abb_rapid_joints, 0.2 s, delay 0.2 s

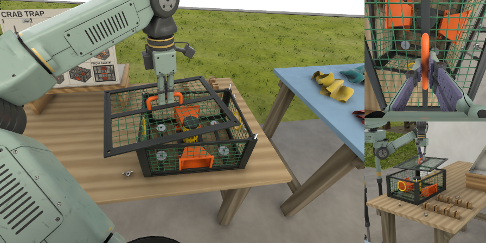R joints -36 114 70 101 62 103 23, 640 -160 245, 0 0 -100, -99 11 0, 11. Torso joints 617. Base. Head -24 44. Camera 231 -33 551, 66 -29 -69, -41 -91 0
MoveAbsJ [-35.6,113.7,69.9,101.2,62.2,103.4,23.1], vmax, fine, tool0;
g_MoveTo 10.6;
Set_torso [617.1];
Set_base [0.0,0.0,0.0];
Set_head [-24.0,43.9];

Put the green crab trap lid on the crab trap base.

MoveAbsJ [-23.5,113.9,72.8,97.0,63.8,102.3,27.8], vmax, fine, tool0;
g_MoveTo 0.0;
Set_head [-24.2,43.9];
